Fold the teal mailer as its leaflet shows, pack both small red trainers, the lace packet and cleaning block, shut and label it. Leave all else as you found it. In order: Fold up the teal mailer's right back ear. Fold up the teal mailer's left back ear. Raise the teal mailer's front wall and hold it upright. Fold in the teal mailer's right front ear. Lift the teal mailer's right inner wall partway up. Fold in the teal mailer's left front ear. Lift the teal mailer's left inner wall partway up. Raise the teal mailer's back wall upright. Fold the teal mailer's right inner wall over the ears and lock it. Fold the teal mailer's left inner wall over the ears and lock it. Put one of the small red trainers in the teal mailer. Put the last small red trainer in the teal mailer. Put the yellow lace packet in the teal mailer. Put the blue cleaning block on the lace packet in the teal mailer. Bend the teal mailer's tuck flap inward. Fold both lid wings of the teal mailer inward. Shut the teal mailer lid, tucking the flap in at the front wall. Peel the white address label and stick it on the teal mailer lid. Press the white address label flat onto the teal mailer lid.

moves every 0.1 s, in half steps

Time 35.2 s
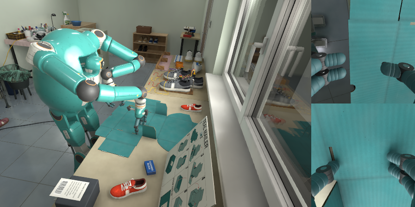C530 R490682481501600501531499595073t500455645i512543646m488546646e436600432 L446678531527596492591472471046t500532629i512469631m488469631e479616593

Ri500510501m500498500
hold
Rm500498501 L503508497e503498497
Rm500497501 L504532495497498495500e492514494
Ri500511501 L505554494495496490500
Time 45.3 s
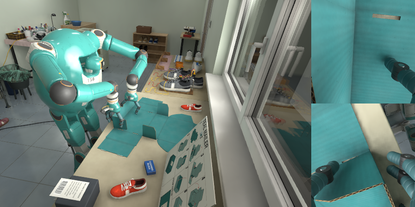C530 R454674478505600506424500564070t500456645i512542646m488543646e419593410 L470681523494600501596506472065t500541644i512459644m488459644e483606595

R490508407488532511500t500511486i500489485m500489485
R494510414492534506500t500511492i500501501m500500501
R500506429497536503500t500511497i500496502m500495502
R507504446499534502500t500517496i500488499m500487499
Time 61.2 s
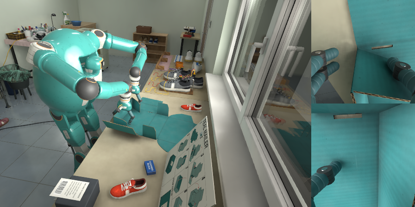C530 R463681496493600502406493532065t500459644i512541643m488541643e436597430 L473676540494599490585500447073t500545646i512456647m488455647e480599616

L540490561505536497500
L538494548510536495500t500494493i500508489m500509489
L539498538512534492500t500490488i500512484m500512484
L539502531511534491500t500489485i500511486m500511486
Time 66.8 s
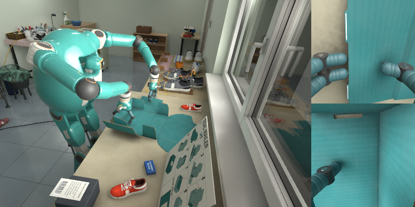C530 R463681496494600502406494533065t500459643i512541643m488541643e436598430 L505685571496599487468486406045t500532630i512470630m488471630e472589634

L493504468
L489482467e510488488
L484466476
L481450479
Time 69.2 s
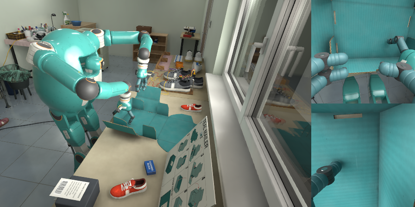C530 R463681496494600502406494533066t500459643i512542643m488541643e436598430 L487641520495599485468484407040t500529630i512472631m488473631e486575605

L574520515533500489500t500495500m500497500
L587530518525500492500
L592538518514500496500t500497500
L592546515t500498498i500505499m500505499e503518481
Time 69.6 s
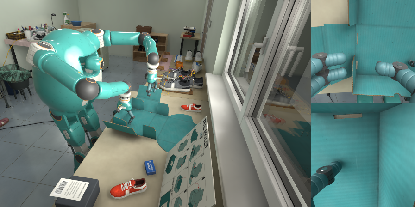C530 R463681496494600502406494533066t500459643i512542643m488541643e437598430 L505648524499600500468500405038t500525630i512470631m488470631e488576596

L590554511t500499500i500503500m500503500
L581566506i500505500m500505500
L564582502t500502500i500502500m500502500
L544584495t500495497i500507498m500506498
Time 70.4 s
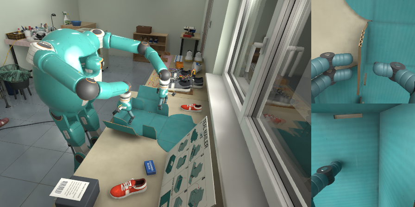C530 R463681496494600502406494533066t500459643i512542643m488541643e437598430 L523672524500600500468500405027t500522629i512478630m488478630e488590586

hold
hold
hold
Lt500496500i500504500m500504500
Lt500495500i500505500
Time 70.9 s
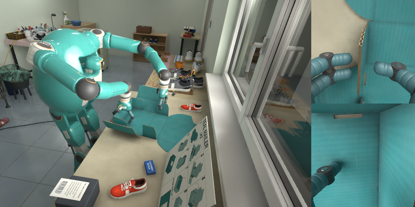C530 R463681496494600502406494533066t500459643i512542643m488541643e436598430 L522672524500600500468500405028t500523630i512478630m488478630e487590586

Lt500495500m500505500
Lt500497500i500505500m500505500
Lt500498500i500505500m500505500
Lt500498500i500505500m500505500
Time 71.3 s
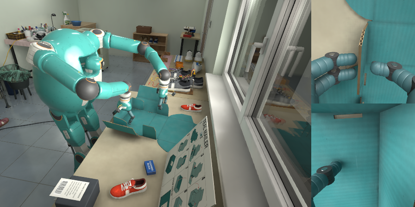C530 R463681496494600502406494533066t500459643i512542643m488541643e436598430 L522672524500600500468500405016t500518630i512485630m488485630e488590586

Lt500497499i500505500m500505500
Lt500496499i500505500m500505500
Lt500496500i500505500m500505500
Lt500496500i500505500m500505500
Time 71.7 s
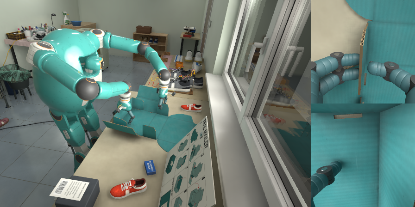C530 R463681496494600502406494533066t500459643i512542643m488541643e436598430 L522672524500600500468500405007t500514629i512490630m488490630e488590586

Lt500496500i500505500m500505500
Lt500496500i500505500m500505500
Lt500496500
Lt500498499i500502499m500502499
Lt500492494i500506495m500506495
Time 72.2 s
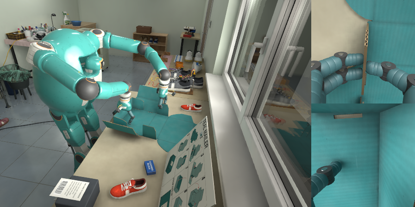C530 R463681496494600502406494533066t500459643i512542643m488541643e436598430 L522671524500600500468500405000t500511630i512494631m488494631e488590586

Lt500487489i500511492m500511492
Lt500485489i500512492m500512492
L503500500500500497500i500513492m500513492
L497498503496500486500t500485490
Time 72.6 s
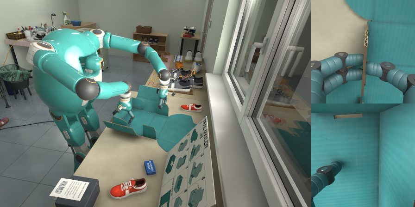C530 R463681496494600502406494533066t500459643i512542643m488541643e437598430 L522672524501600500468500405000t500510629i512495630m488495630e488590587

L490496505492500472500
L484494507489500464500t500485489
L481496507489500464500
L479498509487500466500
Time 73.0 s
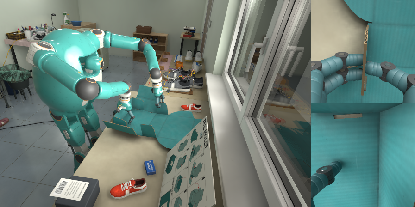C530 R463681496494600502406494533065t500459643i512542643m488541643e436598430 L520670525521598493468500405000t500510629i512495630m488495630e487587597

L477500509487500466500
L474502509489500464500
L472504508490500465500
L471508509491502471500
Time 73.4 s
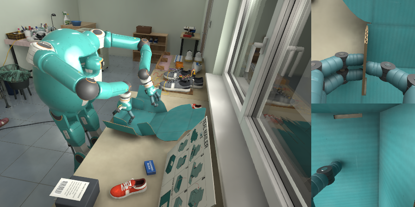C530 R463681496494600502406494532065t500459643i512542643m488541643e436598430 L515669527548586484468500405000t500510629i512495630m488495630e486589605

L470510511491502477500
L478510507496500486500
L489508504
hold
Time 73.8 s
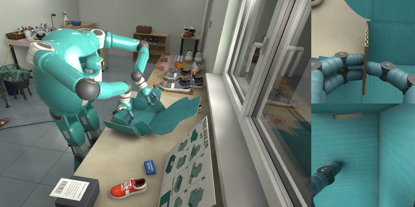C530 R463681496494600502406494532065t500459643i512542643m488541643e436598430 L512669528558579480468500405000t500510629i512495630m488495630e484592608

hold
L496506502502500501500
L494506500500498500500
L482512503500498497500
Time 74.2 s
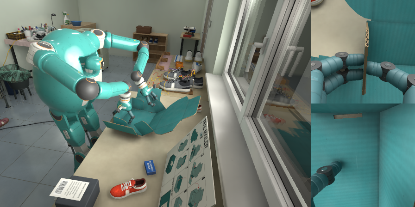C530 R463681496494600502406494532065t500459643i512542643m488541643e436598430 L511670528559578480469499405000t500510629i512495630m488495630e484593608

L469518508
L463526513e496514502
L466530513
L467532511
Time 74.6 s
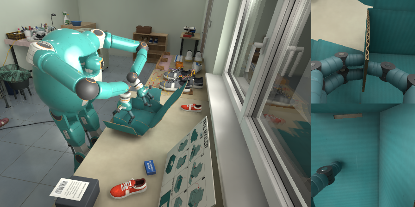C530 R463681496494600502406494532065t500459643i512542643m488541643e436598430 L505673530560577480469499405000t500510629i512495629m488495631e483595609

L470536511
L477534509
L482530506
L488526505i500512494
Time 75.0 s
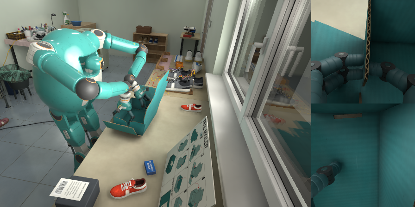C530 R463681496495600502406494532065t500459643i512542643m488541643e436598430 L501677531560577480469499405000t500510629i512495629m488495631e482599609

L492522504
L495516503
hold
hold
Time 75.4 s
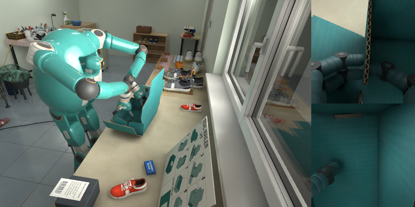C530 R463681496494600502406494532065t500459643i512542643m488541643e436598430 L500678532560577480469499405000t500510629i512495629m488495631e482601609

L497516503
L496522502502502501500
L496526502i500512495m500513490e504496485
R494526498 L500526503e512482473
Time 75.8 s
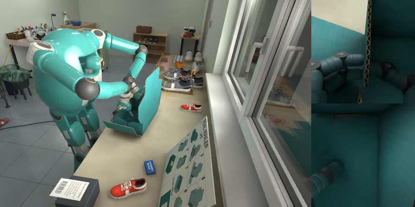C530 R463681496494600502406494532065t500459643i512542643m488541643e436598430 L500680532561577479468499405000t500510629i512495629m488495631e482601608

R494510498 L502524501e510488479
R491494498502498510500 Li500513493m500513491e503504490
R487484500i500502504m500502504
R487478502t500499501m500503504
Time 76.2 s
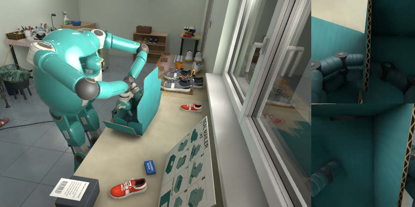C530 R462680496492600503405491531069t500456645i512542644m488542644e436597429 L499680531559578479468499405000t500510628i512495629m488495631e484597606

R492484504
R497496500
hold
hold
hold
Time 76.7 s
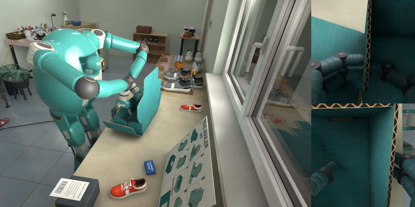C530 R460678496491600503406490531072t500455646i512544647m488544647e436596429 L499680531559578479468499405000t500510628i512495629m488495631e484597606

hold
R499504502
R497504503
hold
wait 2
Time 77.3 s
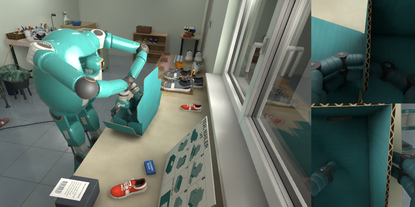C530 R460678496490599503406490531072t500455646i512544647m488544647e436596429 L499680531559578479468499405000t500510628i512495629m488495631e484597606

R500458494496506489500
R496416486493512481500
R496404471494522485500
R495416456498530496500t500503495i500496494m500496494
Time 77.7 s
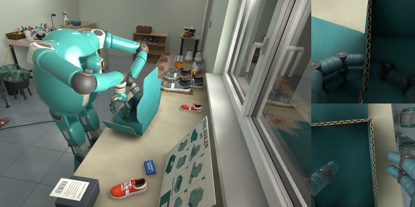C530 R460666494500600501407499537072t500455646i512544647m488544647e434587424 L499680531559578479468499405000t500510628i512495629m488495631e484597606

R494428445500536500500t500508491i500489484m500488484
R494442440499538502500t500511486i500489485m500489485
R493454437499538502500t500511488i500490490m500490490
R496464436500538503500t500508492i500490496m500490496
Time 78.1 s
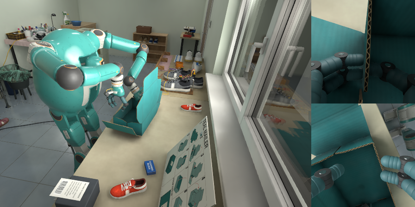C530 R458650481501600500423501563047t500467633i512531632m488531632e426578414 L499680531559578479468499405000t500510628i512495629m488495631e484597606

R497472435502540501500i500490499m500490499e450470460
R499480433500540500500t500503499i500494499m500495499
R497482432499538502500t500504501i500495500m500495500
R497484432499538502500t500508501
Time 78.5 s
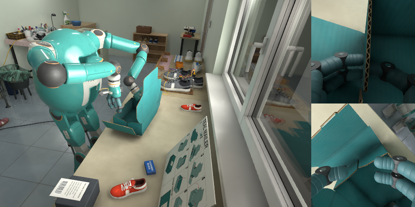C530 R457644466500600500444500583033t500472629i512522631m488522630e414572405 L499680531559578479468499405000t500510628i512495629m488495631e484597606

R497490432499538502500t500504499i500499499m500499499
R499494431500538500500t500508497i500495498m500495498
R499498433500538500500t500499500i500499500m500499500
R501502438500540500500t500505498i500494498m500494498
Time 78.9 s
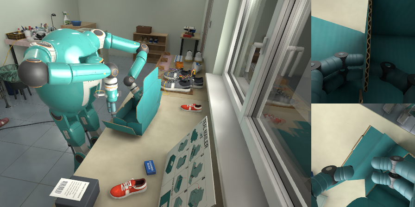C530 R457643451500600500470500595022t500479628i512518630m488518629e403570400 L500680531559578479468499405000t500510628i512495629m488495631e484597606

R502508442500538500500t500500501i500502501m500501501
R503512444503538500500i500502501m500502501
R503520450507536498500
R503524453511536499500t500499501
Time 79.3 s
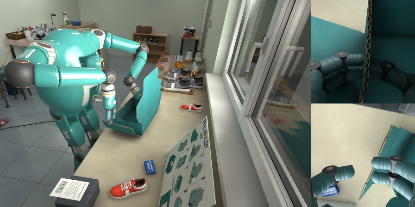C530 R457644441500600502495498600022t500480629i512519630m488519630e395570397 L499680531559578479468499405000t500510628i512495629m488495631e484597606

R505526457516536500500
R507526461518534497500
R504528464520532496500
R503526469518530497500
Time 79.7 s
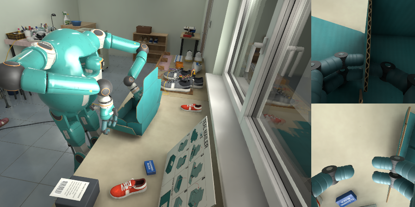C530 R458651431505599515523484596023t500479629i512520631m488520630e388572395 L500680531559578479468499405000t500510628i512495629m488495631e484597606

R504516480511518499500
hold
R501502498500502500500
hold
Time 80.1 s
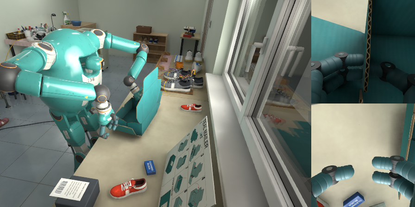C530 R458653428506598520531479593023t500479629i512520631m488520630e386573394 L499680531559578479468499405000t500510628i512495629m488495631e484597606

hold
R502502501
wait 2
R503500503
hold
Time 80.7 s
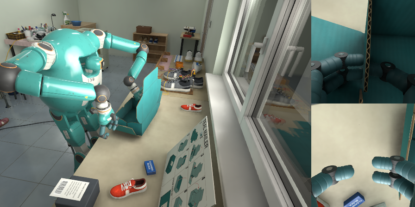C530 R458653429507598520532479593023t500479629i512520631m488520630e386573394 L500680531559578479468499405000t500510628i512495629m488495631e484597606

hold
hold
R502520513e509502502
R503540524
R505562525503502500500
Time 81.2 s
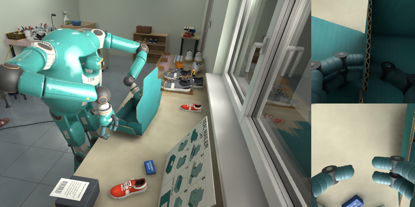C530 R458656431507598520532479593023t500479629i512520631m488520630e388574395 L500680531559578479468499405000t500510628i512495629m488495631e484597606

R506576521504502498500
R513576532511500496500
R521558549519500493500
R527514567526500491500
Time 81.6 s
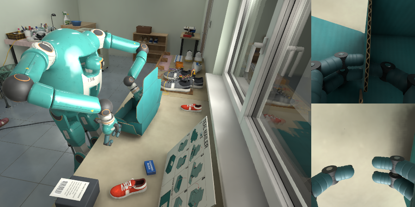C530 R461671439509596528532471590023t500479629i512520631m488520630e392584396 L500680531559578479468499405000t500510628i512495629m488495631e484597606

R529470580530500489500
R531454587532500487500e509504502
R530462588534500487500e513512503
R531476590533500489500e518528507
